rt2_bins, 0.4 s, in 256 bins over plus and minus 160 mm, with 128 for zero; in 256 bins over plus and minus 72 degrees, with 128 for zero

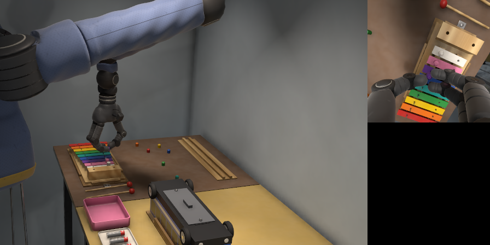R 573 12 72, 0 -1 -100, -99 15 0, 3, tips 0 -14 158, 15 13 160, -15 9 159. Base. Camera -524 -1239 719, 74 60 -31, 65 -76 6

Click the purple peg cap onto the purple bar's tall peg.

0 125 133 126 128 128 128 254 128 128 128 128 128 128 128 128 128 128 128 128
